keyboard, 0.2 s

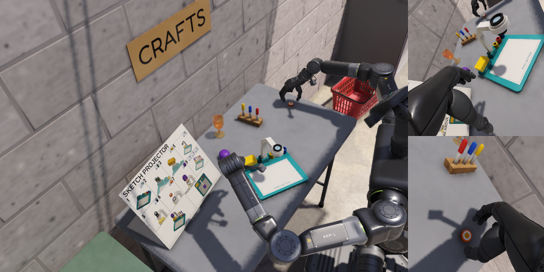R 339 1236 1469, 0 100 0, -100 0 9, 55, tips 15 12 124, 24 82 125, 6 82 125, -10 40 66, -21 39 60. L 29 1104 862, 0 100 0, -16 0 -99, 96, tips 15 12 123, 21 -106 124, 4 -106 125, -13 -107 122, -28 -104 102. Base. Camera 1277, -7 70 71, 99 10 0

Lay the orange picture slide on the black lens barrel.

R> f10 s1 x11 thumb 0 5 0 index 0 -4 0 middle 0 -4 0
